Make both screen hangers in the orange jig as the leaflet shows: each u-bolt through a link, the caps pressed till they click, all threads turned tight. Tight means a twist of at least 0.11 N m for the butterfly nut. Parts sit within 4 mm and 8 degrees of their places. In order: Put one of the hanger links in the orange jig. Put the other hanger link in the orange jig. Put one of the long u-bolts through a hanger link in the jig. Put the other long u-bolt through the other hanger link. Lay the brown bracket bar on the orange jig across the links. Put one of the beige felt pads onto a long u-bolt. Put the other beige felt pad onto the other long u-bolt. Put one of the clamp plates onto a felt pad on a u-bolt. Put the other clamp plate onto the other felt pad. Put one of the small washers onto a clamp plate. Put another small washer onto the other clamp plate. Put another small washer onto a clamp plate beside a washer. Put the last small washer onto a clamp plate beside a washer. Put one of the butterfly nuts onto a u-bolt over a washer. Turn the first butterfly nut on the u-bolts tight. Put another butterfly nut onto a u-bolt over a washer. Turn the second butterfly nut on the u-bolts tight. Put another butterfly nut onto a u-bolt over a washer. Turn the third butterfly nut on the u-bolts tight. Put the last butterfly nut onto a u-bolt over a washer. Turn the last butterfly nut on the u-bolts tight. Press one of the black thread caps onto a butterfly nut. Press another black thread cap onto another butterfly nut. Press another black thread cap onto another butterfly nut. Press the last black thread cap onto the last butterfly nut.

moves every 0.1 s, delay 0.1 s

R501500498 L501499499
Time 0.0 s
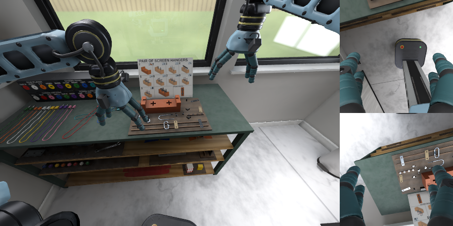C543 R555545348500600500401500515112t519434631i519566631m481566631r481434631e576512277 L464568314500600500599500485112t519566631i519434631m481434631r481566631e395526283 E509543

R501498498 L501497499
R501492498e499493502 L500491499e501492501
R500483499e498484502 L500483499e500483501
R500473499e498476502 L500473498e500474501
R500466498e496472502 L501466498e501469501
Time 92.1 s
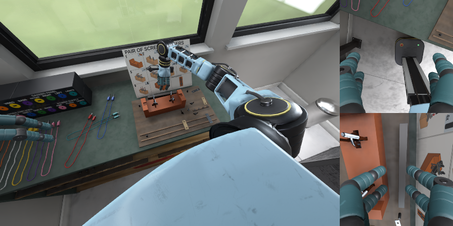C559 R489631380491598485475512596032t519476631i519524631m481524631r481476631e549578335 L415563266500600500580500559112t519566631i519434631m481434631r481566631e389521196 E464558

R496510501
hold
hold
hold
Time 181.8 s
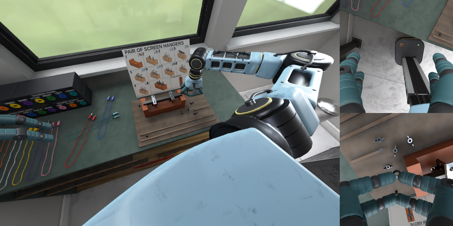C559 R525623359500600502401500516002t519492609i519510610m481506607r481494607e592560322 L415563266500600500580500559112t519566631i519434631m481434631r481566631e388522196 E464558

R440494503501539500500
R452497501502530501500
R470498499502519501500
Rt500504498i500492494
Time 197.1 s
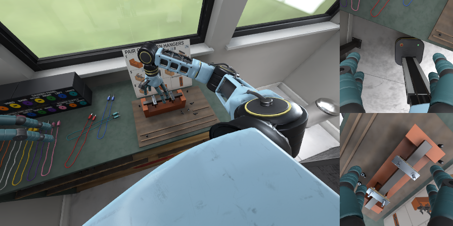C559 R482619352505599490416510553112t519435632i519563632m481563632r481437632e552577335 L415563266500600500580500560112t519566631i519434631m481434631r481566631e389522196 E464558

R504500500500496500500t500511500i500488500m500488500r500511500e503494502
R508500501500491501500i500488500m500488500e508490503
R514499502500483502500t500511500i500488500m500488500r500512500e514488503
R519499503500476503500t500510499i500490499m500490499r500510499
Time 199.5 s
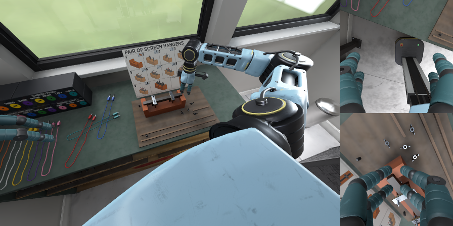C559 R526619362501600499483499402012t519486631i519514631m481514631r481486631e591557324 L415563266500600500580500560112t519566631i519434631m481434631r481566631e388522196 E464558

R527508504501465501500
R525514504501468501500
R521522503501474501500
R516529502501480500500
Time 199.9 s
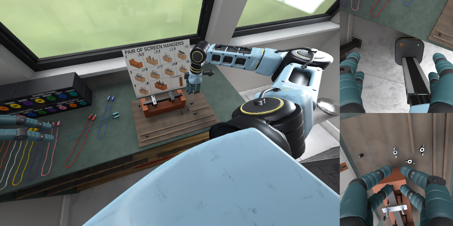C559 R533623363500600499518499402012t519486631i519514631m481514631r481486631e595554320 L415563266500600500580500560112t519566631i519434631m481434631r481566631e388522196 E464558

R510534501501487500500
R505537500
R502536499
R501532499
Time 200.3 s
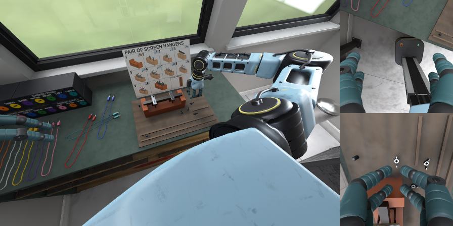C559 R536634364500600500529500404012t519486631i519514631m481514631r481486631e594556321 L415563266500600500580500560112t519566631i519434631m481434631r481566631e388522196 E464558

R500522498
hold
hold
hold
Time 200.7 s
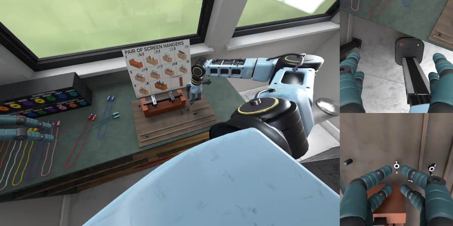C559 R536640364500600500529500404012t519486631i519514631m481514631r481486631e594558321 L415563266500600500580500559112t519566631i519434631m481434631r481566631e388522196 E464558

hold
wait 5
R499508499500499500500
R499517498
R499525498500498500500
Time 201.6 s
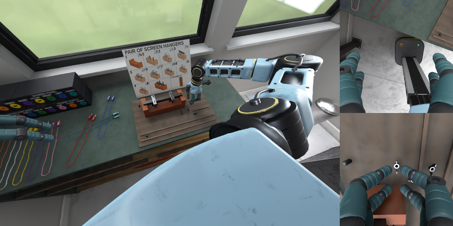C559 R535642364500600500529500404012t519486631i519514631m481514631r481486631e593559322 L415563266500600500580500559112t519566631i519434631m481434631r481566631e388522196 E464558

R500527498
R500524498
R500518498
R500511498
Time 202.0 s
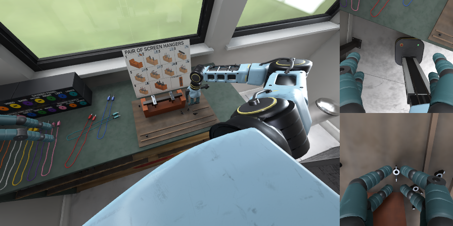C559 R535650363500600500530500405012t519486631i519514631m481514631r481486631e591562322 L415563266500600500580500560112t519566631i519434631m481434631r481566631e388522196 E464558

hold
hold
hold
Rt500506500i500495500m500495500r500505500
hold
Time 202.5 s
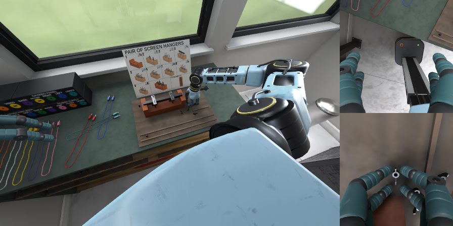C559 R535651363500600500530500405012t519486631i519514631m481514631r481486631e591563322 L415563266500600500580500560112t519566631i519434631m481434631r481566631e388522196 E464558

Rt500506500i500495500m500495500r500505500
Rt500506500i500495500m500495500r500506500
Ri500495500m500495500r500505500
Rt500502499i500498499m500498499r500502499
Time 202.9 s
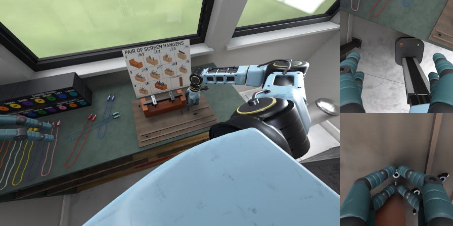C559 R535651363500600500530500405001t519492632i519509631m481509631r481491631e591563322 L415563266500600500580500560112t519566631i519434631m481434631r481566631e388522196 E464558

Rt500505497i500491496m500493496r500507496
Rt500510494i500484491m500486492r500514492
Rt500512493i500480489m500482490r500518490
Ri500481490
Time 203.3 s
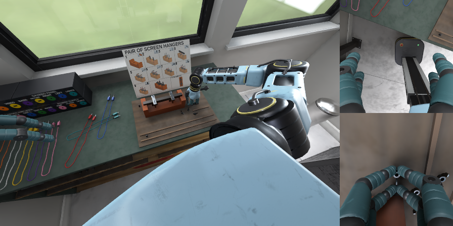C559 R535651363500600500530500405000t519494631i519508631m481506630r481494630e591563322 L415563266500600500580500560112t519566631i519434631m481434631r481566631e388522196 E464558

Rt500512494
hold
Rt500511495
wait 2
R500493499
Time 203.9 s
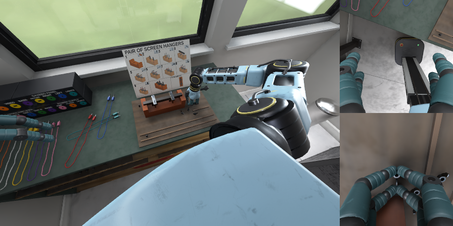C559 R535651363500600500530500405000t519494630i519507631m481506630r481495630e591563322 L415563266500600500580500560112t519566631i519434631m481434631r481566631e388522196 E464558

R500486499
R500473499
R500461499
R500447499
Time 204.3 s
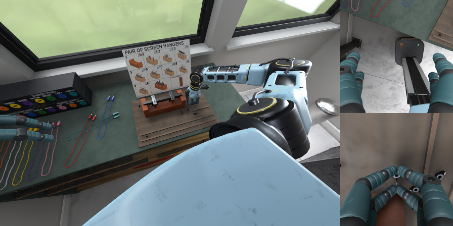C559 R536648363500600500530500405000t519494630i519507631m481506630r481495630e592561322 L415563266500600500580500560112t519566631i519434631m481434631r481566631e388522196 E464558

R499437499500499500500
R493433498499497500500
R484434496499494500500
R468445494499489500500
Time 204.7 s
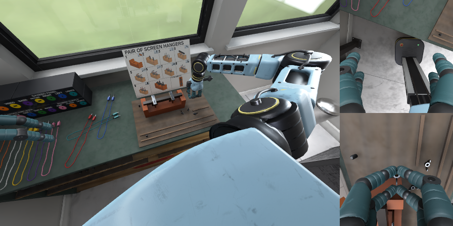C559 R535630364500600501531501405000t519494630i519507631m481506630r481495630e595555320 L415563266500600500580500560112t519566631i519434631m481434631r481566631e388522196 E464558

R452459491499484500500
R439475489499479501500
R432487489500477501500e453532530
R429494488500476501500
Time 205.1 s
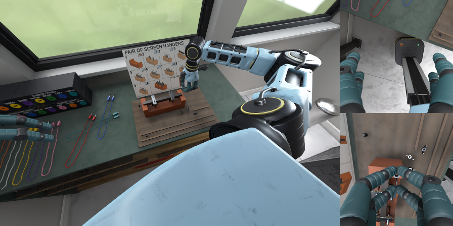C559 R523616362500600500544500410000t519494630i519507631m481506630r481495630e590558325 L415563266500600500580500560112t519566631i519434631m481434631r481566631e388522196 E464558

R429497487500476501500
R429498487500476501500
R429499487500476501500
R430499487500476501500
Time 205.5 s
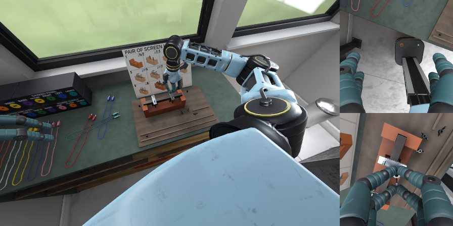C559 R498615358499600499568499427000t519494630i519507631m481506630r481495630e568569334 L415563266500600500580500559112t519566631i519434631m481434631r481566631e389522196 E464558

R434499488500477501500
R445499490500481502500
R458499492501485502500
R474499494
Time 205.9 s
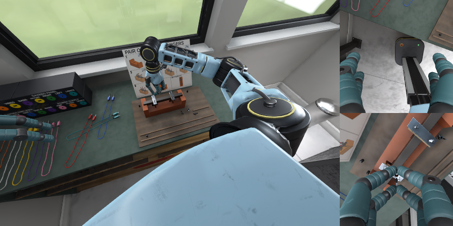C559 R481615355499600498582499443000t519494630i519507631m481506630r481495630e554572337 L415563266500600500580500559112t519566631i519434631m481434631r481566631e389522196 E464558

hold
R496500498
hold
hold
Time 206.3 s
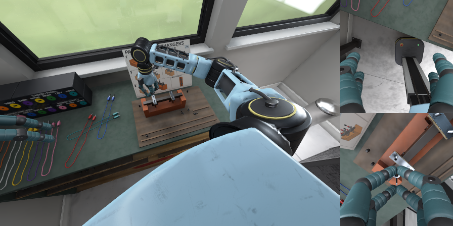C559 R474615353498600499586501450000t519494630i519507631m481506630r481495630e549572337 L415563266500600500580500559112t519566631i519434631m481434631r481566631e389522196 E464558

hold
Ri500481489
hold
hold
R502500500
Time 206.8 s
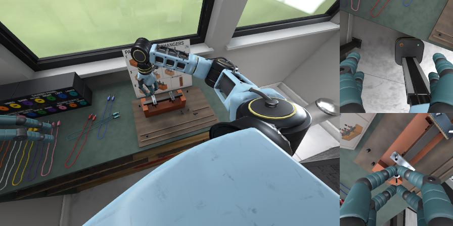C559 R474615353498600499586501449000t519494630i519507630m481506630r481495630e549572337 L415563266500600500580500560112t519566631i519434631m481434631r481566631e389522196 E464558

hold
hold
R501499499
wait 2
R503505503
R504510506499500499500
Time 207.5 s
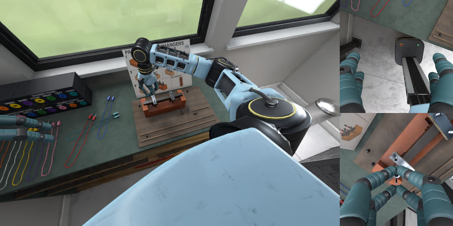C559 R474615354498600499586501449000t519494630i519507630m481506630r481495630e549572337 L415563266500600500580500560112t519566631i519434631m481434631r481566631e389522196 E464558

R506515509
R506516508
R504515506
R503512503
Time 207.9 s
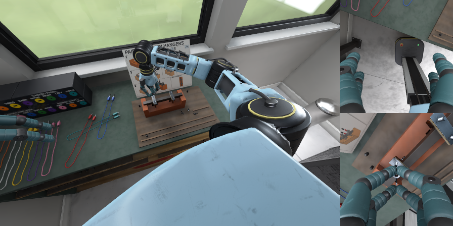C559 R475619356499600498586500449000t519494630i519507630m481506630r481495630e550573337 L415563266500600500580500560112t519566631i519434631m481434631r481566631e389522196 E464558

R501509500
R501507499
hold
hold
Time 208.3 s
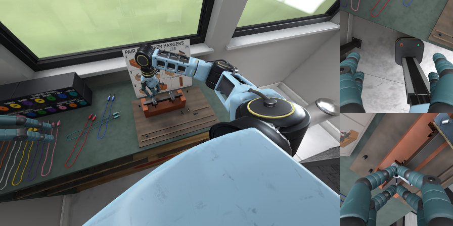C559 R476622357499600498586500449000t519494630i519507630m481506630r481495630e550574336 L415563266500600500580500559112t519566631i519434631m481434631r481566631e389522196 E464558

hold
hold
R500501499
R500502499t500508497i500485493m500487494r500513494
R500503499t500503499i500495498m500496498r500504498
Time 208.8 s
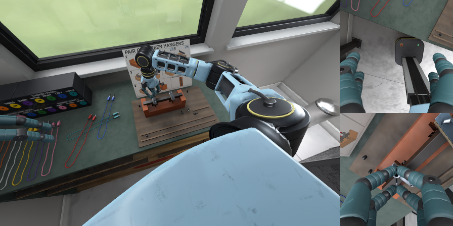C559 R476623357499600498586500449000t519494630i519507630m481506630r481495630e550574336 L415563266500600500580500560112t519566631i519434631m481434631r481566631e389522196 E464558

R501503499t500499500i500501500m500501500r500499500
Rt500497500i500503500m500503500r500497500
Rt500495500i500505500m500505500r500495500
Rt500492500i500507500m500506500r500494500
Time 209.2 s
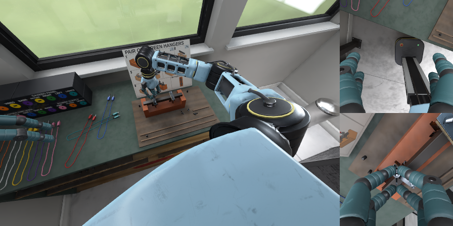C559 R476624357499600498586500449001t519492631i519509631m481507630r481493630e550575336 L415563266500600500580500560112t519566631i519434631m481434631r481566631e389522196 E464558

Rt500494500i500505500m500506501r500494501
hold
Rr500497500
Rm500502500r500498500
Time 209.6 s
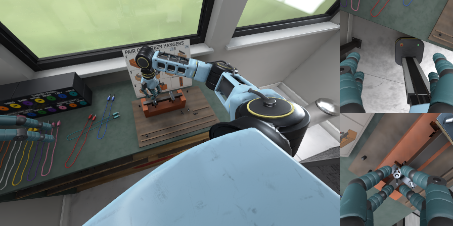C559 R476624357499600498586500449014t519485631i519515631m481514631r481486631e550575336 L415563266500600500580500560112t519566631i519434631m481434631r481566631e389522196 E464558

hold
Rm500501500
hold
R500500499500501500500
R498500497501509499500
R495501494502520498500
R492501494502536498500
